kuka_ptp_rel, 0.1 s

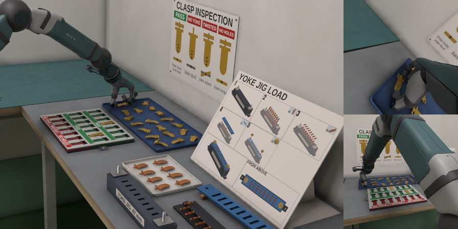R joints 53 43 82 18 3, 481 -539 1, 2 2 -100, 56 -83 0, 30, tips 16 16 107, 16 78 108, 6 44 75. Torso joints 475. Base. Camera -1359 -509 672, 93 -11 -35, -10 -99 6

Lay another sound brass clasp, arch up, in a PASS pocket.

GRIP(24.5)
SET_thumb({thumb_x 0.0, thumb_y 1.0, thumb_z 0.0})
